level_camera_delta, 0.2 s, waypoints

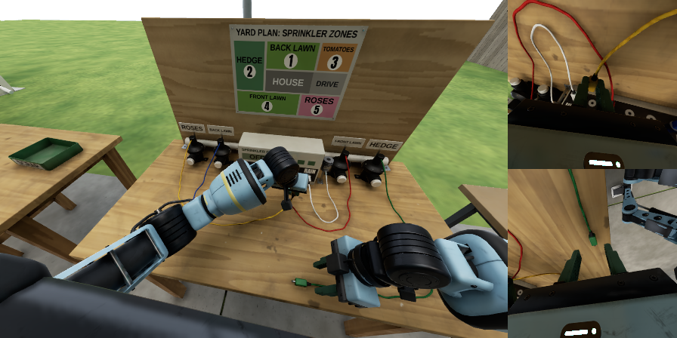R 158 464 113, -37 92 8, -18 1 -98, 44. L 142 474 380, 35 89 29, -89 22 40, 15. Base. Camera 543, 0 69 72, 100 0 0

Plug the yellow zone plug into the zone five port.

R500500500500502500500 L518510548497474497485 B500500500
